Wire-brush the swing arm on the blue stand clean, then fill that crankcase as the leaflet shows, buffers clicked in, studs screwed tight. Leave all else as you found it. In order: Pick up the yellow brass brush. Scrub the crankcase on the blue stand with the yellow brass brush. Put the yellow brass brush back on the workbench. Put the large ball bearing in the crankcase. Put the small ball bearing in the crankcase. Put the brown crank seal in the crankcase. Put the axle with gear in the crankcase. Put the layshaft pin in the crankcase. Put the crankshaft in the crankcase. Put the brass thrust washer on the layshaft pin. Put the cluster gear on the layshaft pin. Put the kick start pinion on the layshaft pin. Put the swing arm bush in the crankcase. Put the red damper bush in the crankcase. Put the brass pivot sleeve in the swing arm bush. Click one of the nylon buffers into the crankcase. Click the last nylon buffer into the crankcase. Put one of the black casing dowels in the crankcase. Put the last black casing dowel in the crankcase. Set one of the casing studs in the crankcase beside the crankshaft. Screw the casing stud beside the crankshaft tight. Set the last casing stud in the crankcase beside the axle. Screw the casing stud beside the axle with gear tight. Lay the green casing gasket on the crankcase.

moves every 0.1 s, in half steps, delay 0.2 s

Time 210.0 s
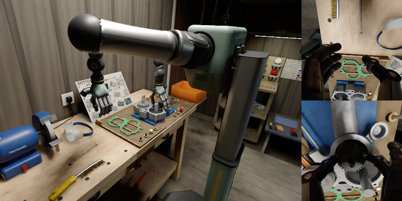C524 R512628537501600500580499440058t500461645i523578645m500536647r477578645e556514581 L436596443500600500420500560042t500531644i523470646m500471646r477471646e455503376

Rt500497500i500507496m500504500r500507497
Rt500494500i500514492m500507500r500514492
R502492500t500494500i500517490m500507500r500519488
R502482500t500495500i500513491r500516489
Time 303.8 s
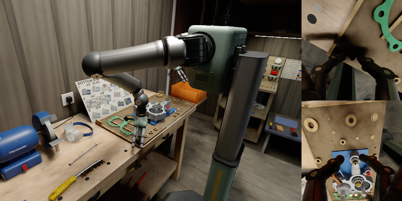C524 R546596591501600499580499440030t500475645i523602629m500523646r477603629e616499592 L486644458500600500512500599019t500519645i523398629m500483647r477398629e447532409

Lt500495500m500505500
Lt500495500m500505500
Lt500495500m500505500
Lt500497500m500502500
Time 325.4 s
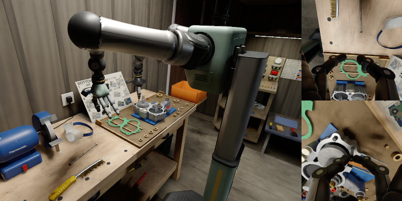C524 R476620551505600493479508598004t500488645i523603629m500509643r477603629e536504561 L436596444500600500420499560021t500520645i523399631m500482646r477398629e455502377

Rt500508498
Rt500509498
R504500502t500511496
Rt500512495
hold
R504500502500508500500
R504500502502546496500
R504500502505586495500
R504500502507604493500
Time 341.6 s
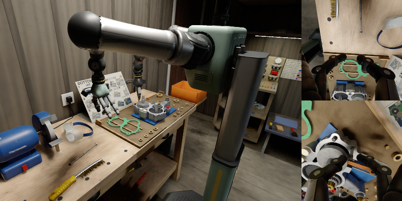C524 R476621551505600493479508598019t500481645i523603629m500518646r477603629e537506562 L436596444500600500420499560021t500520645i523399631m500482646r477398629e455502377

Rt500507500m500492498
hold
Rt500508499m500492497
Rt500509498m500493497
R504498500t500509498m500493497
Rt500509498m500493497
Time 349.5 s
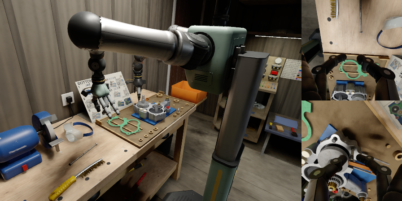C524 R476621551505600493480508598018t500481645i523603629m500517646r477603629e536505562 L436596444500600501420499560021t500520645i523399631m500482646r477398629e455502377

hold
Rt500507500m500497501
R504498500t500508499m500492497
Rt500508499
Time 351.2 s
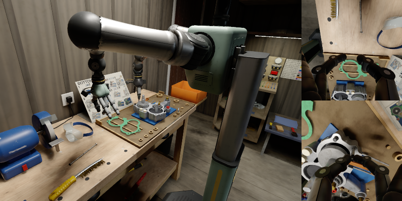C524 R476621550505600493481508598002t500491645i523603629m500511644r477603629e536505562 L436596444500600501420499560021t500520645i523399631m500482646r477398629e455502377

R503500504507610493500
R505500505507610493500
R506500503507612493500
R506500501507612493500
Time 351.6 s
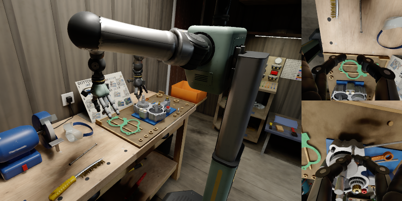C524 R476621551505600493549504587002t500492645i523603629m500512644r477603629e538511565 L436596444500600500420500560021t500520645i523399631m500482646r477398629e455502377

R508500501505608493500
R508500501505610491500
R508500499505608491500e497522496
R508500497507608493500e496514498
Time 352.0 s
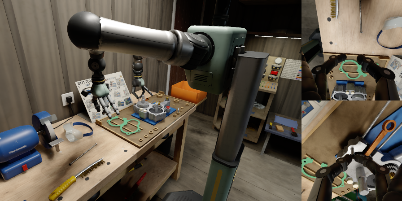C524 R476621551504600493597497523002t500492645i523603629m500512645r477603629e540517567 L436596444500600500420500560021t500520645i523399631m500482646r477398629e455502377

R508500497507608493500e497504496
R506500497505608493500e497504494
R507500495505610493500e493506495
R507500495505606493500e497502494
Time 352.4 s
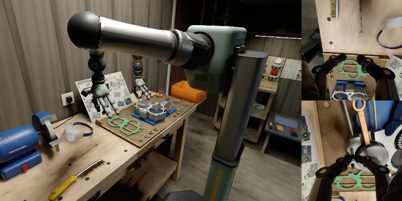C524 R476621552505600493577492437002t500492645i523603629m500512645r477603629e541520568 L436596445500600500420500560021t500520645i523399631m500482646r477398629e455501377

R505500493503608492500e493506495
R503500492503606492500e491506493
R503500492505608493500e491508493
R501500492505608493500e493502491
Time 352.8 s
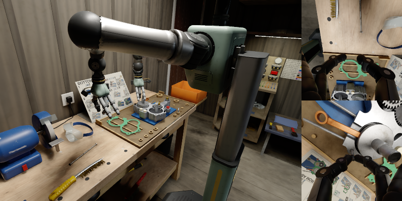C524 R477621552505600493517493402002t500492645i523603629m500512645r477603629e541520568 L436596445500600500420499560021t500520645i523399631m500482646r477398629e455502377

R501500494505610493500e491504493
R499500494505610495500e495500495
R499500494505608495500e495500495
R497500496505608495500e491502495
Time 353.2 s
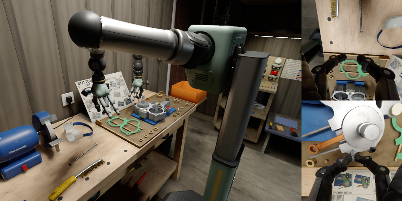C524 R477621552505600493440498420002t500492645i523603629m500512645r477603629e541520567 L436596445500600500420499560021t500520645i523399631m500482646r477398629e455502377

R497500496505610493500e491510493
R496500498507610493500e493504491
R496500500507608495500e495502495
R496500500507610495500e495504495
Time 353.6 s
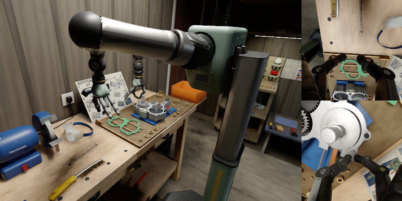C524 R477621551506600493400506499002t500492645i523603629m500512644r477603629e540520567 L437596444500600500420499560021t500520645i523399631m500482646r477398629e455502377

R498500502505600495500m500492497
R498500502502562496500
R498500502502524500500
hold
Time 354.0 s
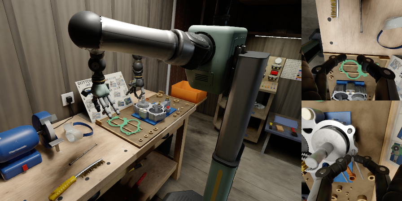C524 R477621551506600493426509567002t500491645i523603629m500511644r477603629e541522567 L436596444500600501420499560021t500520645i523399631m500482646r477398629e455502377

hold
Rt500509496m500494498
R500500502498492502500t500503499m500498500
R500500502496456503500t500499500m500501500e493482493
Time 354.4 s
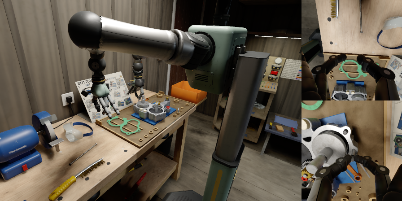C524 R477621551505600493429508570002t500491645i523603629m500511644r477603629e541522567 L436596444500600500420499560021t500520645i523399631m500482646r477398629e455502377

R500500502495416505500
R500500502495396507500m500501500
R502498500495388509500t500500499m500502500
R502498500493390509500t500499499m500504500
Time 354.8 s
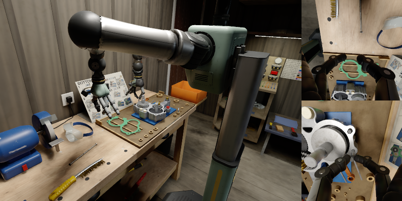C524 R477621551505600493411508545006t500489646i523603629m500512644r477603629e540519567 L436596444500600500420499560021t500520645i523399631m500482646r477398629e455502377

R502498500493390507500t500495499m500506501e486470486
R502498500495392507500t500492498
R504496500495392507500t500492499m500504502
R506498499493394507500t500496499m500502501e493486491
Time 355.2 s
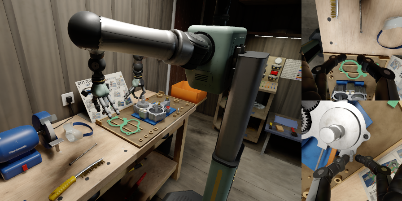C524 R476622551505600493406502465011t500486645i523603629m500515645r477603629e539514566 L436596445500600500420499560021t500520645i523399631m500482646r477398629e455502377

R504498498493392507500t500499500m500500501e496502498
R504498500493392507500m500499500e496506498
R504500500493392507500e495502495
R504498500495392507500m500499500e495504493
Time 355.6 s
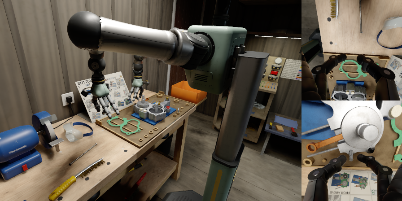C524 R476621551505600493461495408021t500480644i523603629m500519646r477603629e538510564 L436596444500600501420499560021t500520645i523399631m500482646r477398629e455502377

R504498500495392507500e496504498
R504498500493392507500e496502498
R504498500493392507500e496502498
R504500500495392507500e496504498
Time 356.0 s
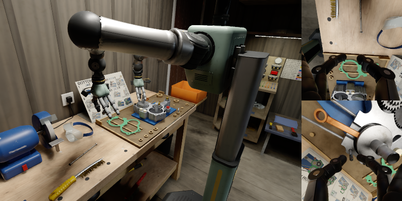C524 R476621551505600493550491414020t500480644i523603629m500518646r477603629e538510564 L436596444500600500420500560021t500520645i523399631m500482646r477398629e455501377

R504498500495392509500e500506500
R504498500493394507500e498506500
R504498502493394507500e495502493
R504500500495392507500e493500491
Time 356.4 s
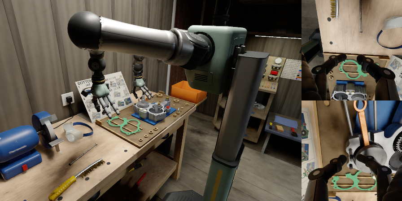C524 R477621551505600493594493468020t500480644i523603629m500518646r477603629e538510565 L436596444500600500420499560021t500520645i523399631m500482646r477398629e455502377

R502498500495392507500e495504495
R502498500493392507500e496508498
R504498500493392507500
R504500500493392507500e495496495
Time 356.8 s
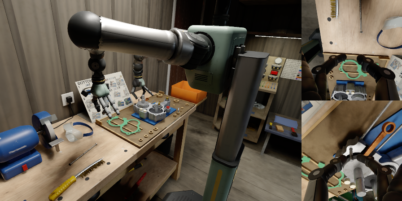C524 R477621551505600493589498546020t500481644i523603629m500518646r477603629e538510564 L436596444500600500420500560021t500520645i523399631m500482646r477398629e455502377

R502498500495394509500
R504498500495394507500
R502496500495402507500
R502498500496438503500
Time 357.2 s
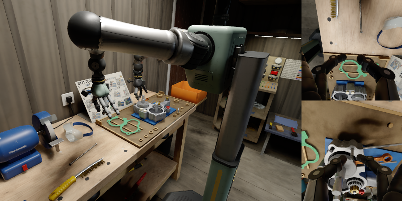C524 R476622551505600493517506598020t500481644i523603629m500518646r477603629e537506563 L436596444500600500420500560021t500520645i523399631m500482646r477398629e455502377

hold
R504500500500498500500
hold
Rt500505501m500497501
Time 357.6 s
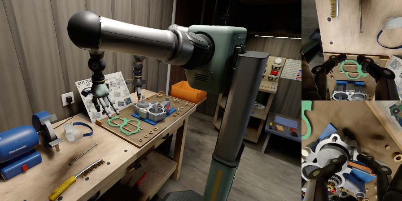C524 R476621551505600493479508598020t500481644i523603629m500518646r477603629e536504561 L436596444500600500420499560021t500520645i523399631m500482646r477398629e455502377

R504498500t500506500m500492497
Rt500507500m500492497
Rt500508499m500492497
Rt500508499m500493497
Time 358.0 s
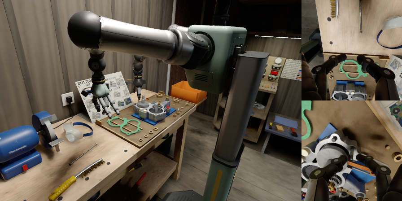C524 R476621551505600493479508598011t500484645i523603629m500513645r477603629e536505561 L436596444500600500420499560021t500520645i523399631m500482646r477398629e455502377

Rt500508498m500493497
Rt500509498m500493497
Rt500510497
Rt500510496
Rt500512495
Rt500513494
Rt500514493
hold
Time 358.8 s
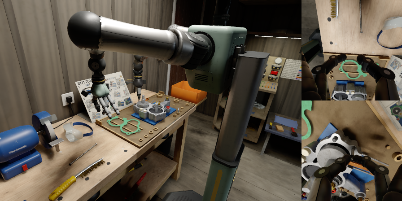C524 R476621551505600493479508598003t500490645i523603629m500510644r477603629e536505561 L436596444500600500420499560021t500520645i523399631m500482646r477398629e455501377

R503498504500506500500
R503498504502544498500
R503498504505584495500
R503498504507600495500
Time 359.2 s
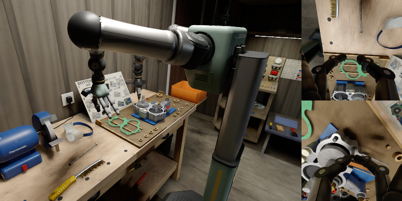C524 R476621550505600493485508599002t500491645i523603629m500511644r477603629e536506562 L436596444500600501420499560021t500520645i523399631m500482646r477398629e455501377

R504498502507606493500
R504498502507606493500
R506498503507606493500
R506498503505604493500
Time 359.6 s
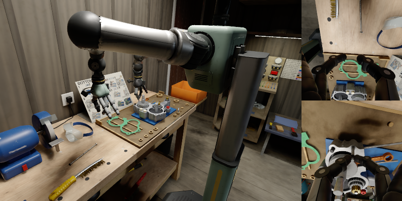C524 R476621551505600493547504588003t500491644i523603629m500511644r477603629e538510564 L436596444500600500420500560021t500520645i523399631m500482646r477398629e455501377

R506498503505606493500
R506498501507606493500
R506500501507598493500
R506498501504564497500
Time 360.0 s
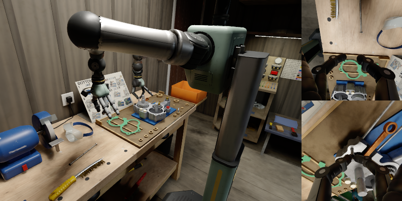C524 R476621551505600492596497528002t500492644i523603629m500512644r477603629e539516567 L436596444500600500420500560021t500520645i523399631m500482646r477398629e455501377

R508498501
R508498503500504500500
hold
Rt500502499m500493497
